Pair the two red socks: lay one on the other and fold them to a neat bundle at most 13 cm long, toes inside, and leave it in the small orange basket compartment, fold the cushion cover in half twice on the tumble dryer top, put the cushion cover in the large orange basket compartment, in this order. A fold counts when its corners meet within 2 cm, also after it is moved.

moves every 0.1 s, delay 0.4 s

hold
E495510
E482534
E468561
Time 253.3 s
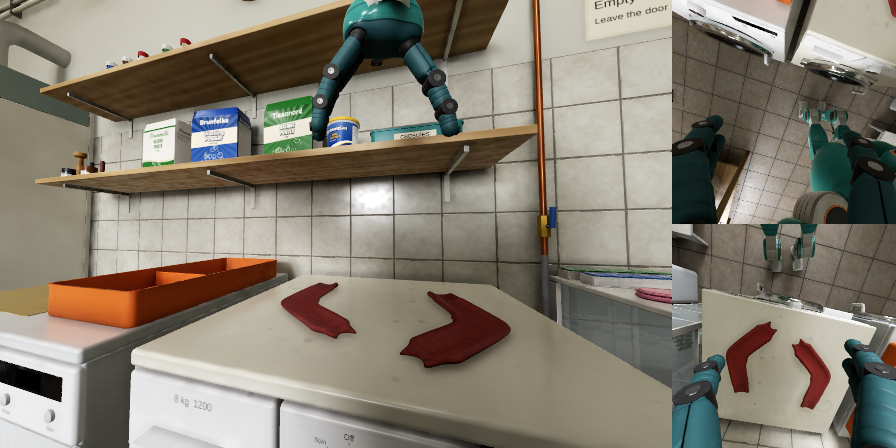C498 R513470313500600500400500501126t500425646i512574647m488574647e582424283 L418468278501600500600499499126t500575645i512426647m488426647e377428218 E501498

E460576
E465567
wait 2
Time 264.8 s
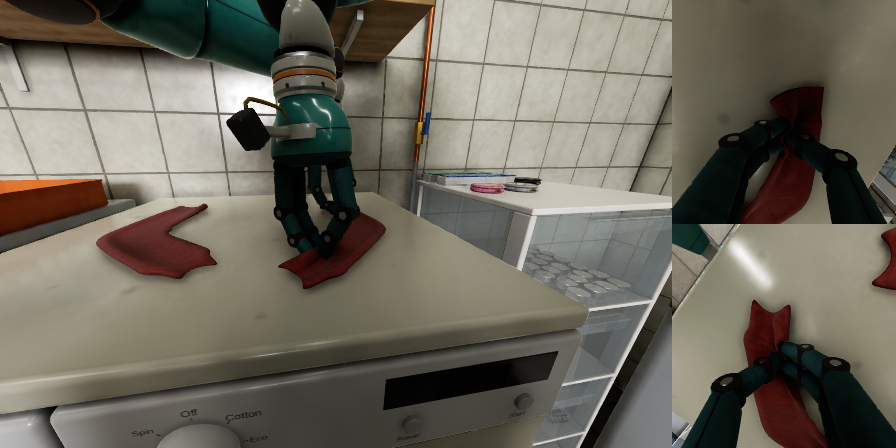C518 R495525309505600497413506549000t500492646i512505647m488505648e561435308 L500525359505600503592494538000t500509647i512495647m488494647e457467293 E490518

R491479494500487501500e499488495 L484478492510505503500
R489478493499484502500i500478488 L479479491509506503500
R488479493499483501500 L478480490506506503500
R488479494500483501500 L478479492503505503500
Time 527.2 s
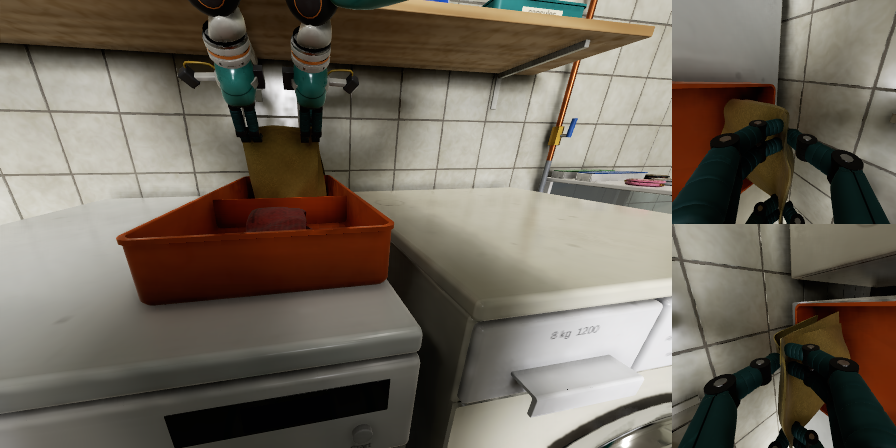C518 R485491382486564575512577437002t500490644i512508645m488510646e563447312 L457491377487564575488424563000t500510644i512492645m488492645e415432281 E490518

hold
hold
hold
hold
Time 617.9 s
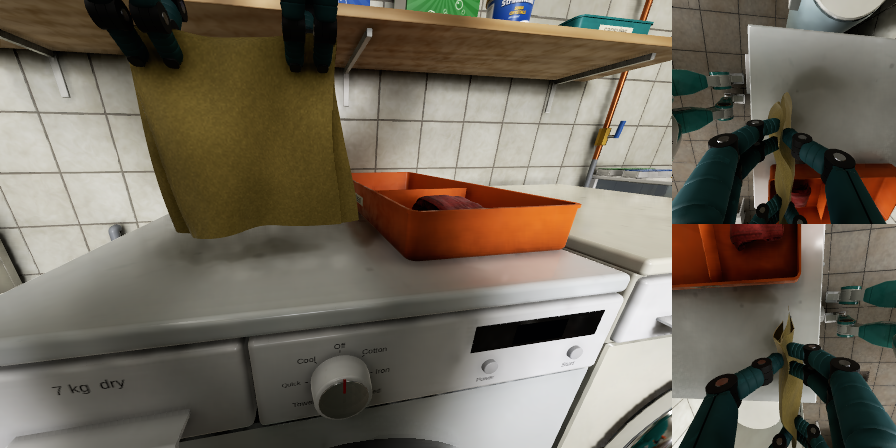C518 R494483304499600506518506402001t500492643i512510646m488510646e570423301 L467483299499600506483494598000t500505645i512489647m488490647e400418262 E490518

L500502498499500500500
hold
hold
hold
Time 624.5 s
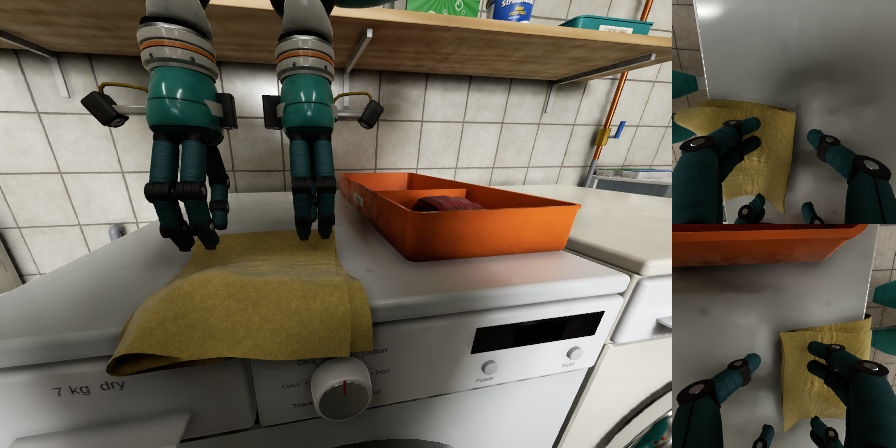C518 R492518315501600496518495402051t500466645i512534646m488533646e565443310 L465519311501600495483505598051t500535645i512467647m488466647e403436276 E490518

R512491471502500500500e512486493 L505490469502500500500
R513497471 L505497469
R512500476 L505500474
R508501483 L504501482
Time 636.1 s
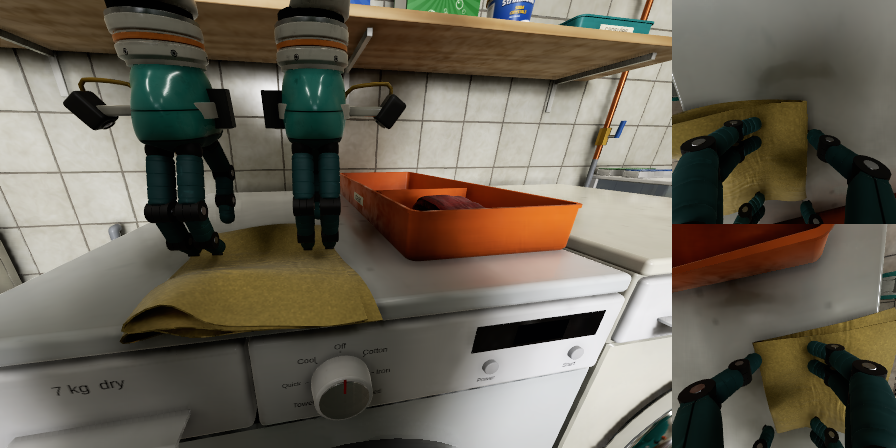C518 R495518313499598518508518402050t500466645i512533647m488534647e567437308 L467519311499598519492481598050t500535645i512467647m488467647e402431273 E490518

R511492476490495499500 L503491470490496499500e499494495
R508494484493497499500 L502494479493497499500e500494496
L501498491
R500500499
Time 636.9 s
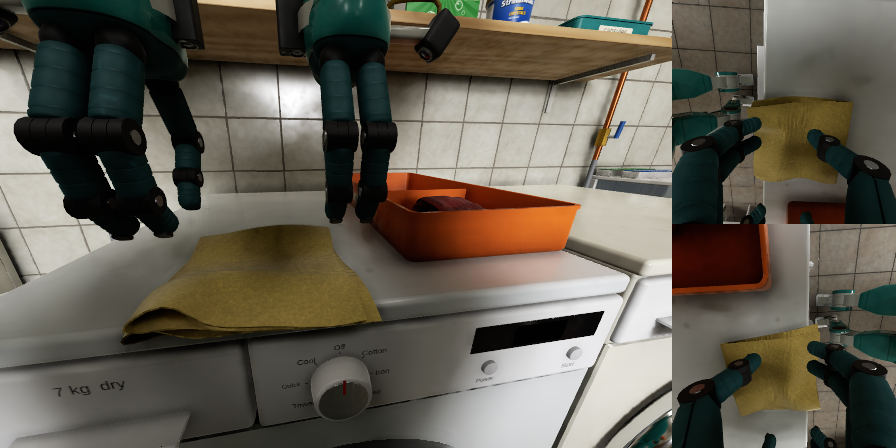C518 R501510299500600500517500401050t500466645i512533647m488533646e574435306 L469510293500600500483500599050t500534645i512467647m488467647e401427270 E490518

R499502494504500501500t500476500i500523499m500524500 L502502494505500501500t500524500i500476500m500476500
R498502492506501501500i500518500 L503502492506500501500t500518500
R498501491507500501500i500511500e493491497 L504502492507500501500
R498502491507500501500m500504500e493490497 L503502492507500502500
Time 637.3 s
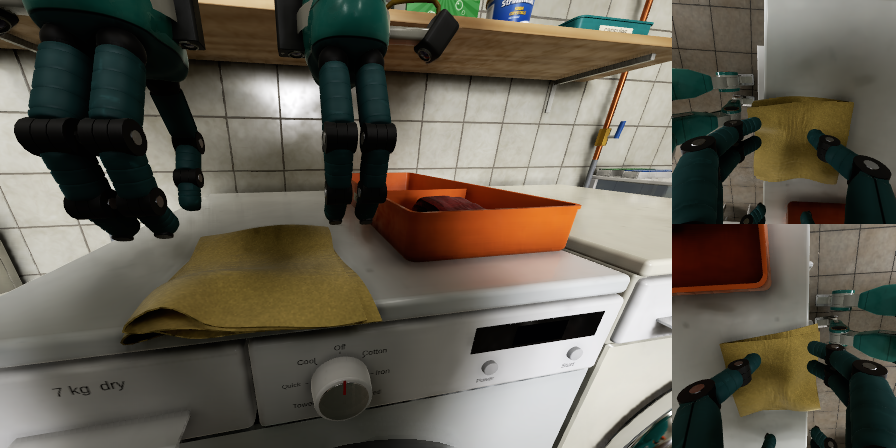C518 R501510298500600501518501402057t500462645i512537647m488537646e574435306 L469510293500600501483499599057t500538646i512464647m488464647e401427270 E490518

R498502491507500501500 L503502492507499502500
R498502491507500502500 L504502492507499501500
R499504492507500502500 L503504492506500501500
R499506493507500501500 L502506493506500501500
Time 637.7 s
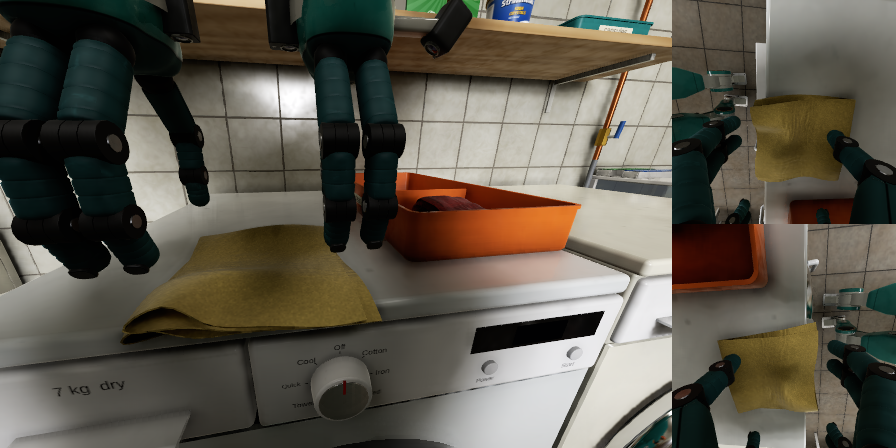C518 R501510295499599510517510402098t500442645i512557647m488557646e572431305 L470511290498599510483489598098t500558646i512443647m488443647e403424269 E490518

R499509495505500501500 L502509495505500501500
R499512497504500501500 L501513497504500501500
R500516498504500500500 L501516498504500501500e509503509
R501517499504500500500 L500517498504500500500e510506509
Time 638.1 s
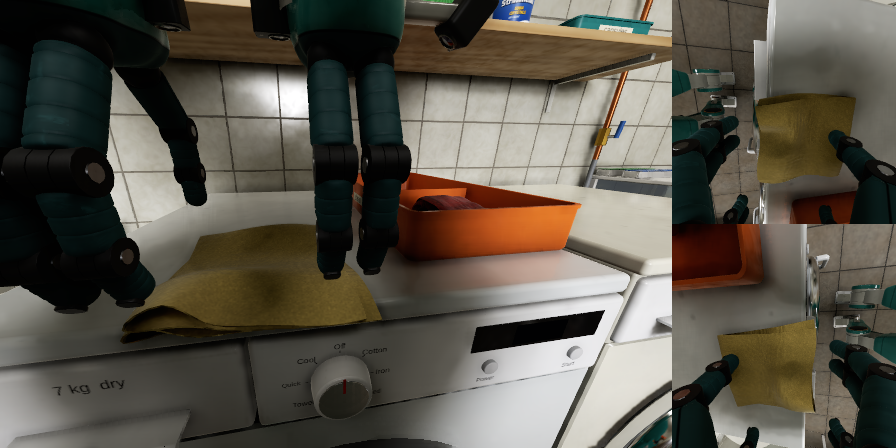C518 R500512291496598521517521404100t500441645i512557647m488558647e568430305 L472512286496598520483479596099t500559646i512443647m488443647e407422270 E490518

R501516499504500501500 L500516499504500500500e514501507
R500514500504500501500 L501515500504500501500e523488504
R500514500504500501500 L506514499504501500500e546468496
R500513500504500501500 L506514498504501500500e578446481
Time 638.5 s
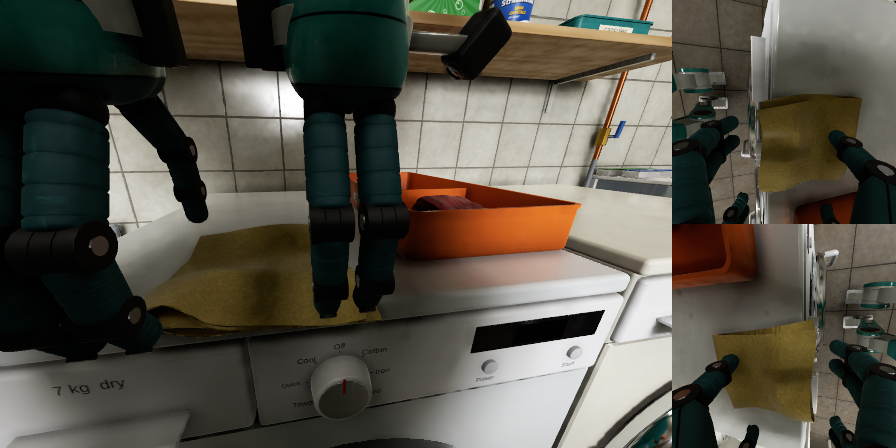C518 R500518290496596527517528405100t500441645i512557647m488558647e563432307 L472518285495596527483472595099t500559646i512443647m488443647e411424274 E490518

R500512502504500501500 L497511502503499501500e576453474
R500510507503500500500 L493508508502499501500e533485490
R498507511502500500500 L495506513502499500500e495508508
R495503515 L496503516e481513511
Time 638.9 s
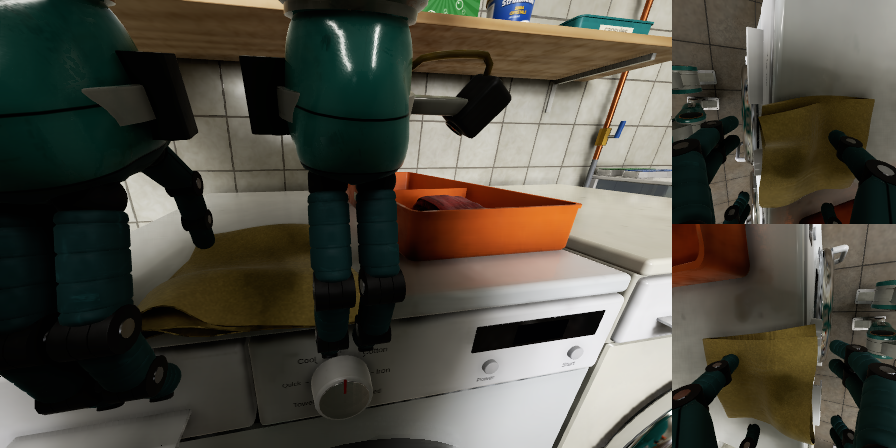C518 R500524290494594533516534407100t500441645i512557647m488558647e559436308 L474525285495594533484466593099t500559646i512443647m488443647e432410272 E490518

R497499514 L497499515e480509506
R499494509 L499494510e483503500
R500490505 L500490506e486499496
R500488503 L499489503e488497494
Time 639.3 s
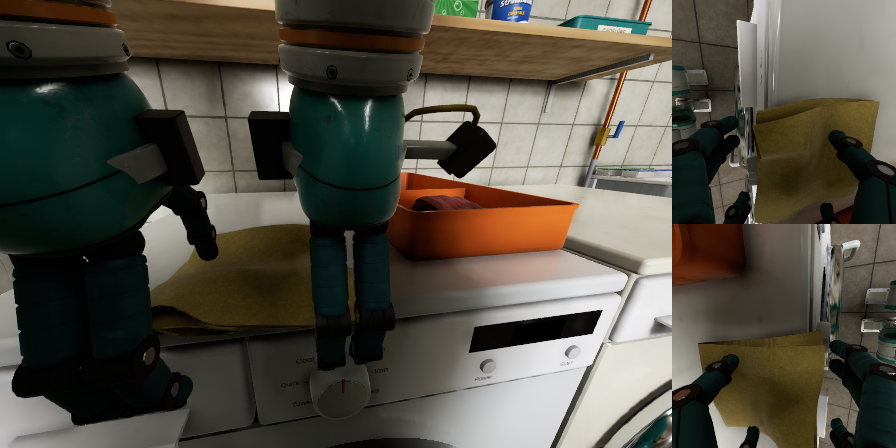C518 R499528294493593537516537409100t500441645i512557647m488558647e559438309 L472528289494593537484463591099t500559646i512443647m488443647e437409271 E490518

R499488503 L499489503e489496494
R499489505 L500489504e488498495
R499491506 L499491506e488500497
R499493505 L499493505e489502498
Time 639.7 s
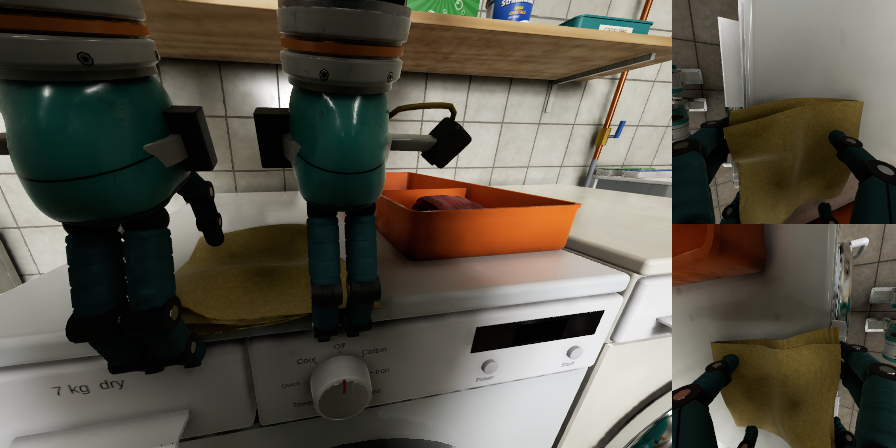C518 R499525298493593537516537409100t500441645i512557647m488558647e561436308 L471525293494593537484463591099t500559646i512443647m488443647e431409270 E490518

R499495503 L500495503500501500500e492502499
L499498501
hold
L500501500
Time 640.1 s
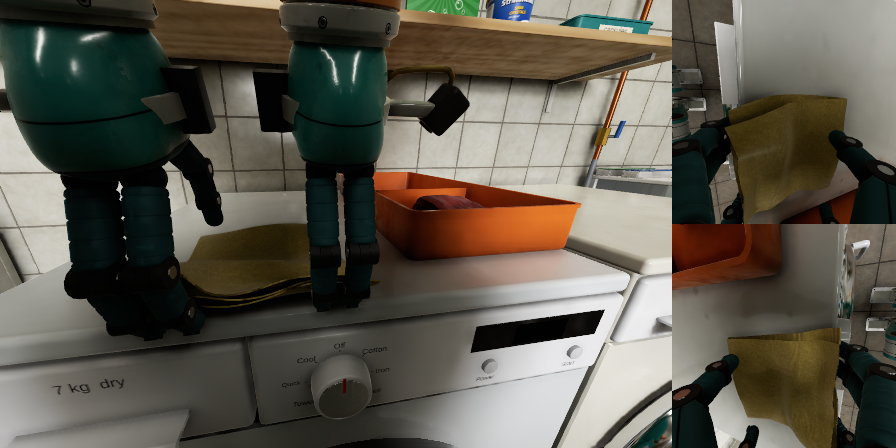C518 R498520300493593537516538409100t500441645i512558647m488558647e563433307 L470521295493593537484462591099t500559646i512443647m488443647e425409268 E490518

hold
Ri500504501
Ri500512498
Ri500516496
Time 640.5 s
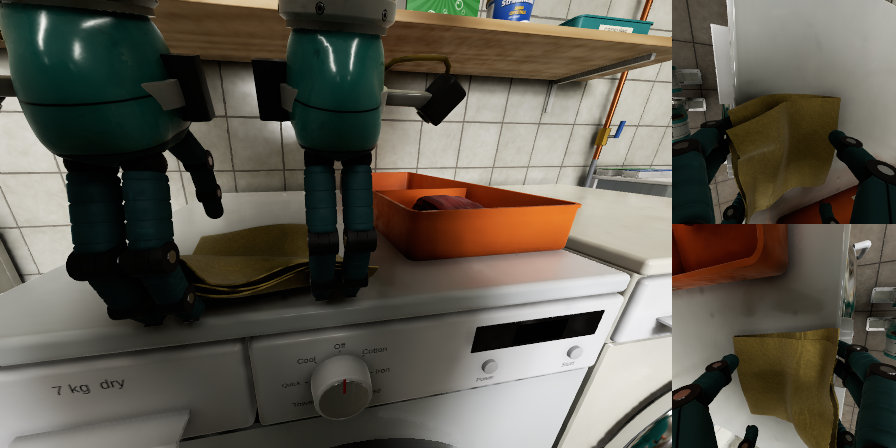C518 R498519300493593537516538409100t500441645i512558647m488558647e564433307 L470520296494593537484463591099t500559646i512443647m488443647e424409268 E490518

Ri500516495
Ri500512496
Ri500509497
Ri500507498
Ri500506498
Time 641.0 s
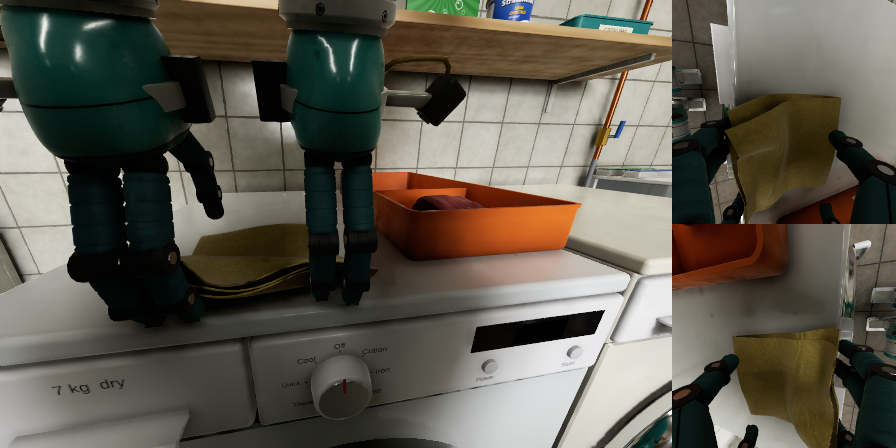C518 R498519300493593537516538409106t500441645i512570645m488558647e564433307 L470520296494593537484463591099t500559646i512443647m488443647e424409268 E490518

Ri500506498
Ri500506498
Ri500505498
Ri500505497
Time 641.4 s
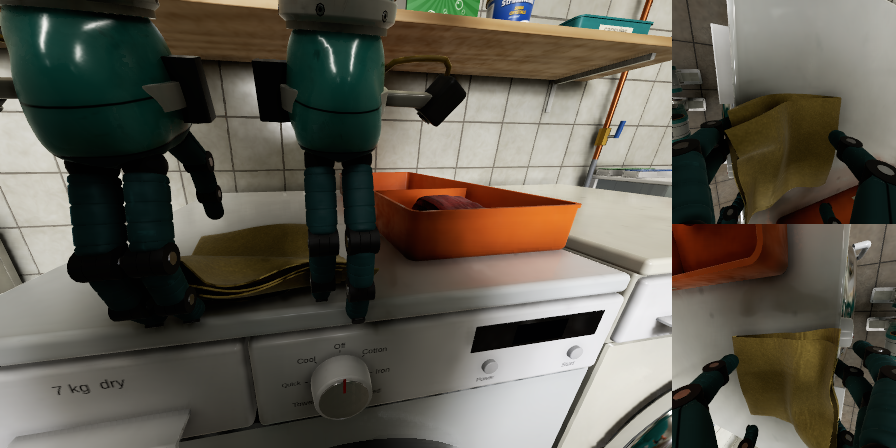C518 R498519300493593537516538409112t500441645i512582641m488558647e564433307 L470520296494593537484463591099t500559646i512443647m488443647e424409268 E490518

Ri500506497
Le494505503
Le482516508
Le475526512
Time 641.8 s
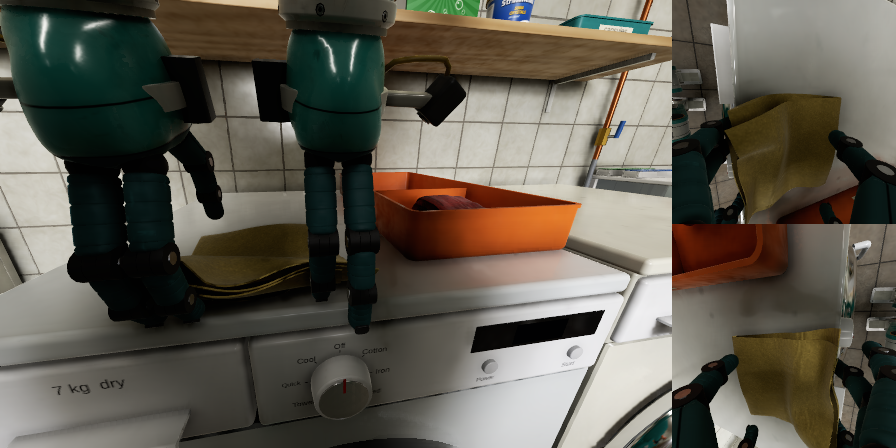C518 R498519300493593537516538409116t500441645i512589639m488558647e564433307 L470520296494593537484463591099t500559646i512443647m488443647e424409268 E490518

L499500501e473530512
Le475531511
Le478532510
L499500500e481534509
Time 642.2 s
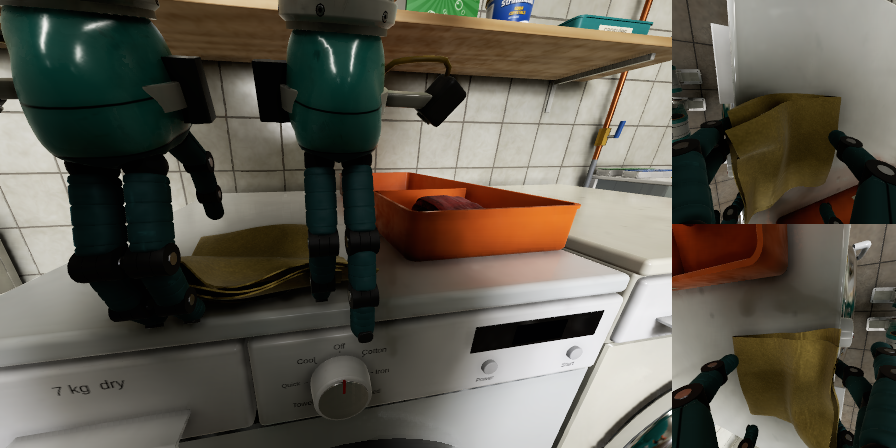C518 R498520300493593537516538409119t500441645i512594636m488558647e564433307 L470520296494593537484463591099t500559646i512443647m488443647e418415271 E490518

Le482534508
Le485533507
L500500501501500501500e487534508
Le489535506
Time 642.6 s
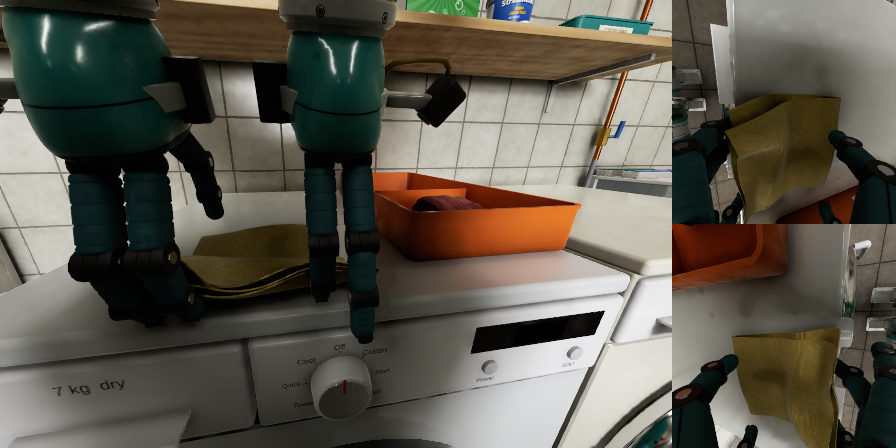C518 R498520300493593537516538409119t500441645i512594636m488558647e564433307 L470520296494593537484463592099t500559646i512443647m488443647e408429276 E490518

Le490538506
L500500500e489541505
Le493540504
L500500501e496538503
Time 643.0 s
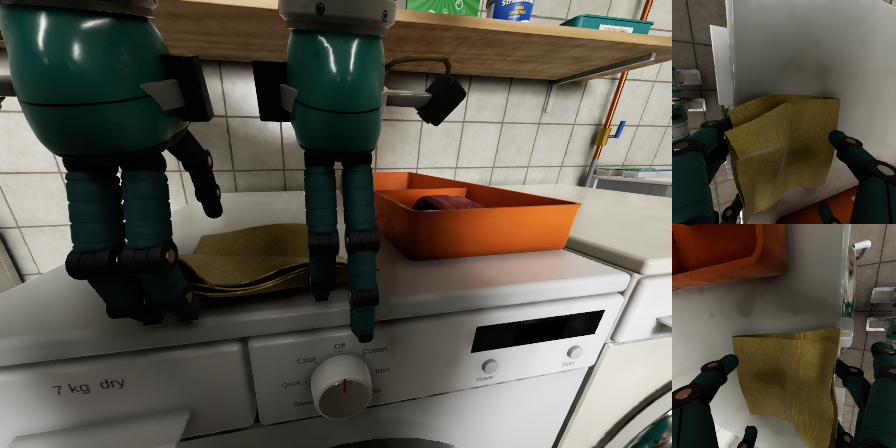C518 R498519300493593537516538409119t500441645i512594636m488558647e564433307 L470520296493593537484462591099t500559646i512443647m488443647e402443279 E490518

Le499540503
L500500500e500536501
R501502498 L500503498e501522501
R501504497 L501504497e501504501
